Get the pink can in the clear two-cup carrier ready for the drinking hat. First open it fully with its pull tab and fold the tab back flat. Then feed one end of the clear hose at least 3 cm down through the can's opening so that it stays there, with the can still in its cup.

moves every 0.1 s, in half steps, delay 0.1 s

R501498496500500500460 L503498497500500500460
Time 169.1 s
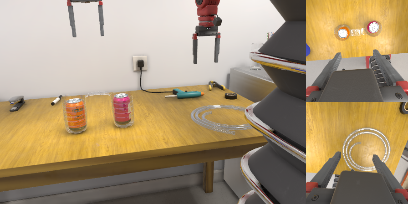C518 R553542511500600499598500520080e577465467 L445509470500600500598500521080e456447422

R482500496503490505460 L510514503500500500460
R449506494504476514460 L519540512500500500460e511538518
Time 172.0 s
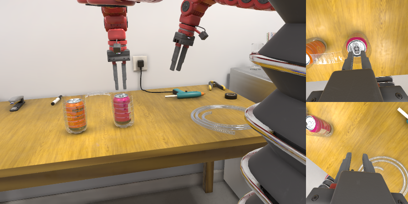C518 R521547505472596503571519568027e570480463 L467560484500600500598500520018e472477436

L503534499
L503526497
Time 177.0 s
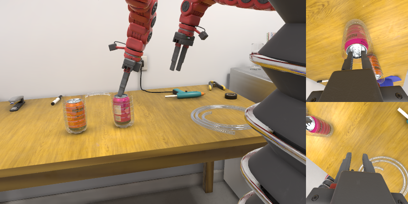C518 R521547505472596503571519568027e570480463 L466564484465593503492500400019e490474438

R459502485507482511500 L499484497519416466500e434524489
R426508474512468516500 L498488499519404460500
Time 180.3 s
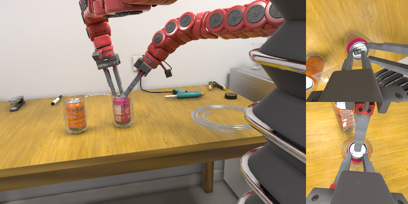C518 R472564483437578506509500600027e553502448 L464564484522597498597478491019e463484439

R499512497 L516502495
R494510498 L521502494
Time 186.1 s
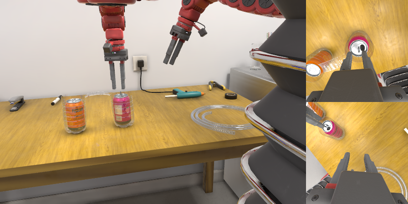C518 R514540503459591504556522580036e571482461 L465559484500600500600500491024e470476436

hold
hold
R531490508497508497534 L511500499500486500476
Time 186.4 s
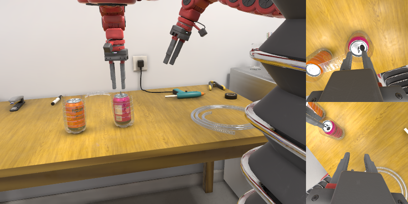C518 R514540503459591504556522580036e571482461 L465559484500600500600500491024e470476436

R560482517492516491500e531464523 L521502500500474500500
R590476527489526488500e550444527 L523504499500476500500
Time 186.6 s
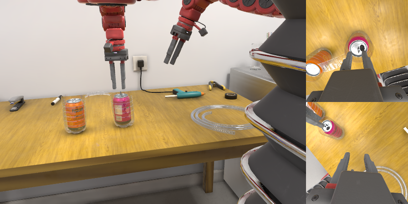C518 R517539504461592504559522578042e573481461 L466559484500600500600500496022e471477436

R604474529486534485500 L519506500
R615476527485538482500e553440525 L509506497
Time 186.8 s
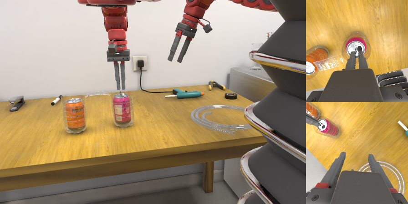C518 R525537507465594503566522572070e577476463 L468560484500600500600500502000e472477436

R616476525485540481500e550440522 L503506497
R619478522485540481500 L499506497
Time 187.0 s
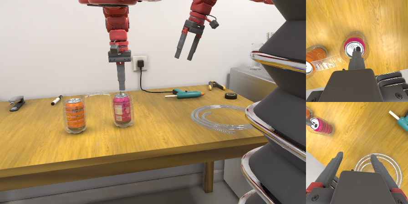C518 R532536509468595503572522565070e580474464 L469560484500600500600500502000e472477436

R622480519487540481500 L496506499
R623482517487542481500 L494506500
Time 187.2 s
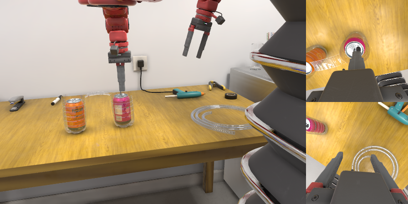C518 R543534511475597503582520554070e586469466 L468561484500600500600500503000e472478436

R622482512490542480500 L492506499
R624486507490542480500 L490506499
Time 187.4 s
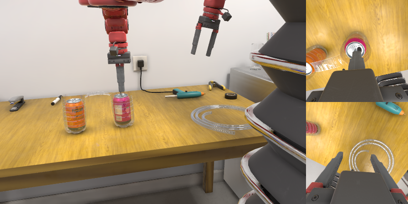C518 R550533512479598502587518546070e588467466 L468562484500600500600500503000e472478436

R623488502490542480500e545460504 L489508496
R624492500492542480500e542470505 L489512496
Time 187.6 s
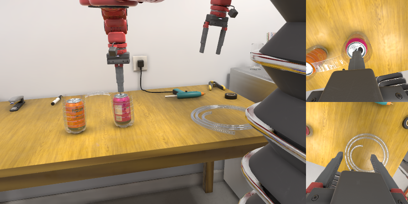C518 R560532513484599502593514535070e591465466 L467562484500600500600500503000e471478437

R625492498494542479500e544480500 L490512497
R624492494496540480500 L494512498
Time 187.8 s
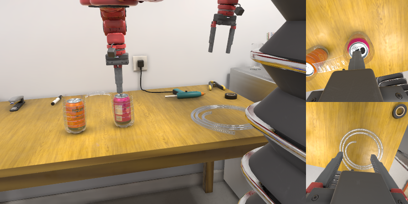C518 R572531513491600501597509521070e597461466 L466563484500600500600500503000e471479437

R621492491495538482500 L499508497
R607494488496528486500 L503506497
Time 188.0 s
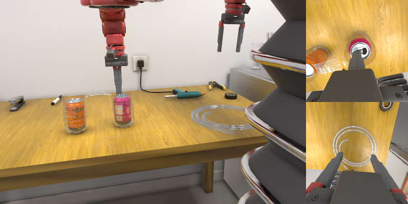C518 R579531513495600501599505513070e600461466 L465564484500600500600500503000e471479437

R590496487 L508504496
R558498489 L509506497
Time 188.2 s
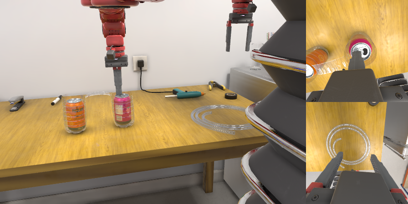C518 R588530512499600500600501505070e604460465 L465565484500600500600500503000e471480437

L507510498
R510498495 L505512497
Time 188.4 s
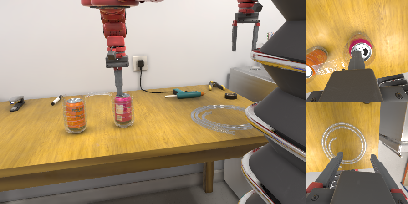C518 R593530512500600500600500503070e607460464 L466565484500600500600500503000e471480437

hold
hold
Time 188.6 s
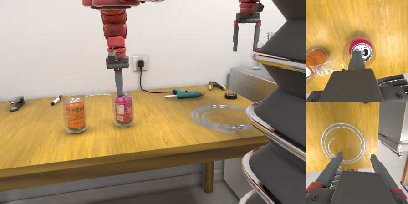C518 R593530512500600500600500503070e608460464 L466566484500600500600500503000e471480437

L501500496
L499490497
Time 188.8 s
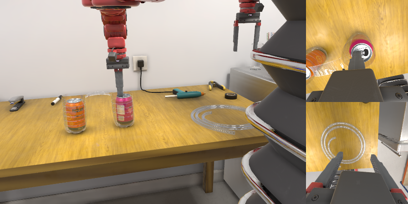C518 R593530511500600500600500503070e608460464 L466566484500600500600500503000e471480437

L499474497
L497454497
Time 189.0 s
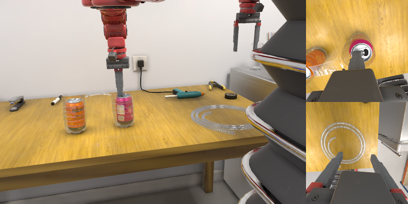C518 R593530512500600500600500503070e608460464 L466566484500600500600500502000e471480437

L493442496
L493450496
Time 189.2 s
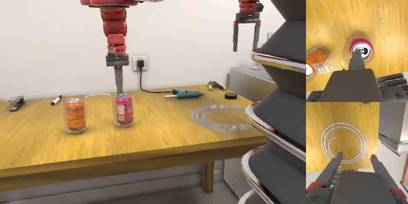C518 R593531512500600500600500503070e608460464 L466563484500600500600500502000e471479437

hold
hold
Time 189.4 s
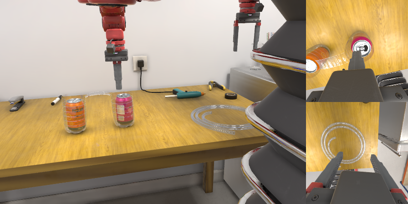C518 R593530511500600500600500503070e608460464 L465559484500600500600500503000e470477436

hold
hold
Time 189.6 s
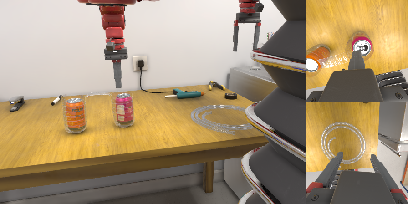C518 R593530512500600500600500503070e608460464 L465558484500600500600500503000e470476436

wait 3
L499498497
hold
L499498497
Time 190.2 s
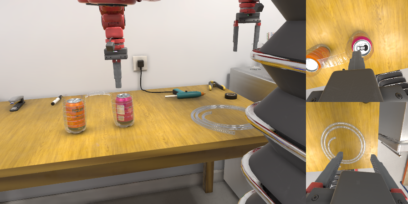C518 R593530512500600500600500503070e608460464 L465558484500600500600500503000e470476436

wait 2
L536494499498518499536
L575490501499538497500
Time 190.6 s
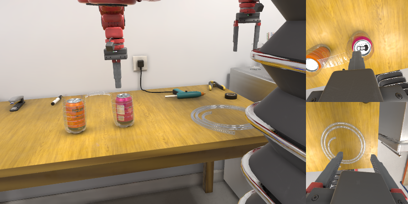C518 R593530512500600500600500503070e608460464 L465558484500600500600500502000e471476436

L617488502498564493500
L637490500497580491500
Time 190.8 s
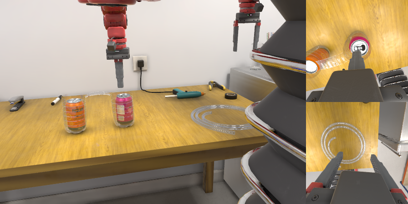C518 R593530512500600500600500503070e608460464 L471557485501600499600499491010e475476436

L649494496497592489500
L652496492497598489500
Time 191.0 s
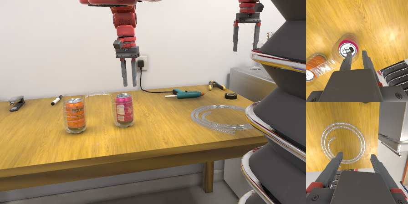C518 R593530512500600500600500503070e608460464 L482557485503600498595497469036e480477438

L654502491500600487500
L655506489501600485500
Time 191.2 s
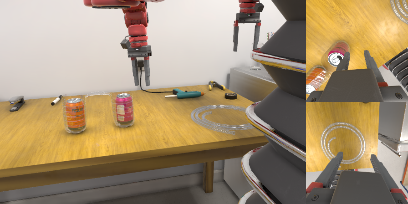C518 R593530512500600500600500503070e608460464 L494557484505600496583494445036e487477439

L652512486501600484500
L651516482503600484500
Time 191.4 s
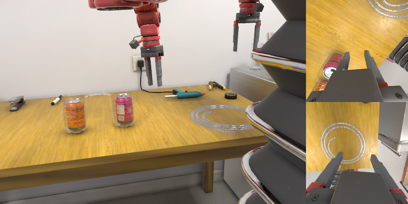C518 R593530512500600500600500503070e608460464 L503557484507600495570492429036e490478439

L648522477506600483500
L646530470506600483500
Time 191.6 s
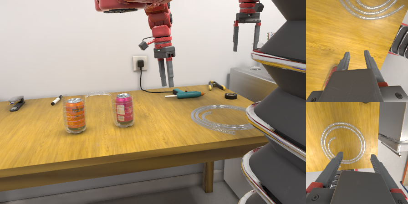C518 R593530512500600500600500503070e608460464 L515558483510599493548489413036e496480441

L643538462506600481500
L637546454506598481500
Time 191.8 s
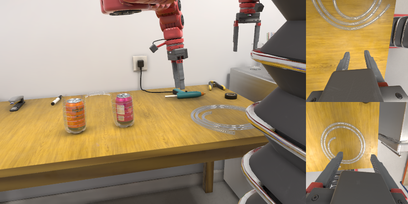C518 R593530512500600500600500503070e608460464 L527561481512599491522489403036e502481441

L620550448508590482500
L604554445510582482500
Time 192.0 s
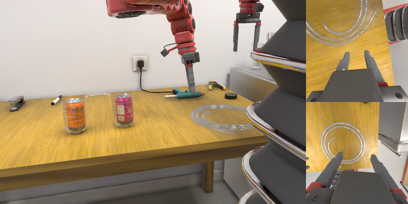C518 R593530512500600500600500503070e608460464 L541566477515598488488490401036e511485441

L586554442509570484500
L562552444506554487500e546474502
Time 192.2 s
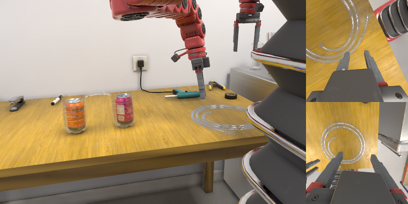C518 R594531512500600500600500503070e608460464 L549570473517598487466494406036e515488439

L544548449506538489500e553448513
L526542458504526493500e555444513
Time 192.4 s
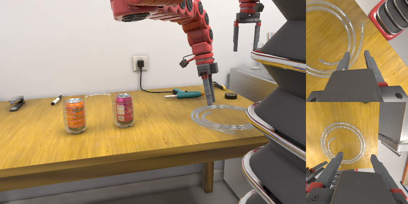C518 R594530512500600500600500503070e608460464 L555574468518597485451496413036e519485440

L516540463506520494500e551466506
R499498497 L514542464506514496500e544492500
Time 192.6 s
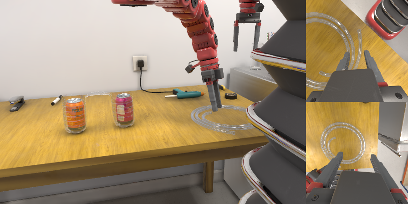C518 R594531512500600500600500503070e608460464 L557578465519597485445498416036e523481441

L512546462e537508495
L509538467e530514499
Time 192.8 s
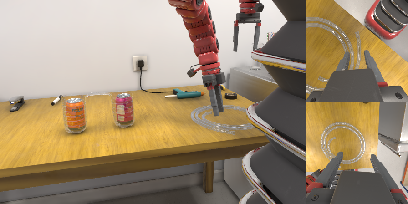C518 R593531512500600500600500503070e608460464 L558581463520597485442499418036e525481440

hold
hold
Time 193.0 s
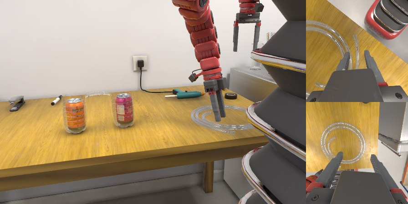C518 R593531512500600500600500503070e608460464 L559585460520597486441500419036e528482440

hold
hold
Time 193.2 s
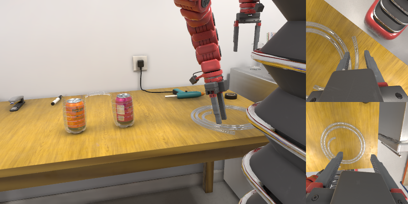C518 R594531512500600500600500503070e608460464 L559586459520597486441500419036e529482439

hold
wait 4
L496508499500500500488
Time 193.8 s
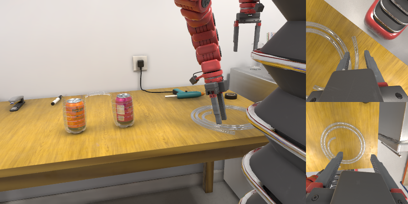C518 R594531512500600500600500503070e608461464 L559586459520597486441500419036e529482439

L494518498
L492528498
